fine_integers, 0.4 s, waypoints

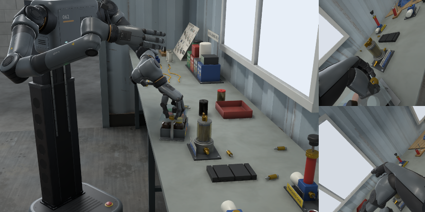R 613 -66 473, -8 97 -22, 100 7 -7, 96, tips 17 -13 122, 29 106 123, 6 107 125, -18 107 121. L 621 74 117, 0 1 -100, -95 -30 0, 21, tips 21 -27 124, 25 -66 125, 6 -64 125, -14 -43 56. Base. Camera 1547 -1156 692, -59 73 -33, 78 63 0
61321,-6562,47338,-13397,-13601,-9936,9600,1684,-1270,12194,2906,10595,12350,560,10699,12462,-1797,10678,12109,62148,7373,11718,-25306,18508,9,2105,2145,-2716,12363,2523,-6585,12460,560,-6357,12489,-1358,-4294,5608,0,0,0

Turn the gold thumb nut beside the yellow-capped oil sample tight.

61338,-6553,47292,-13390,-13594,-9941,9600,1682,-1267,12195,2905,10594,12350,560,10697,12462,-1797,10676,12109,62256,7241,11878,-29181,11528,-99,3569,1834,-1868,12360,2636,-7323,12465,560,-7415,12398,-1358,-4194,6108,9,0,-16
